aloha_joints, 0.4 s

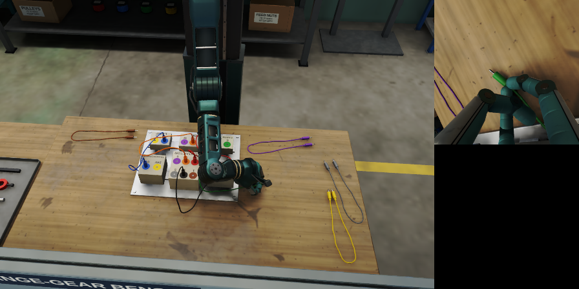R joints -10 16 54 65 -99 64, 351 219 854, -24 44 -87, 41 -76 -50, 16, tips 0 29 106, 8 4 149, -9 5 149. Torso joints 825. Base. Camera 1019 159 1866, -63 -8 -77, -13 99 0
[-0.178, 0.282, 0.935, 1.129, -1.733, 1.125, 0.11, 0.000, 0.029, 0.106, 0.008, 0.004, 0.149, -0.009, 0.005, 0.149, 0.825, 0.000, 0.000, 0.000]

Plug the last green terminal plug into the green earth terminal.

[-0.179, 0.263, 0.997, 1.135, -1.748, 1.164, 0.01, 0.000, 0.029, 0.105, 0.000, 0.000, 0.144, -0.007, 0.004, 0.149, 0.824, 0.000, 0.000, 0.000]
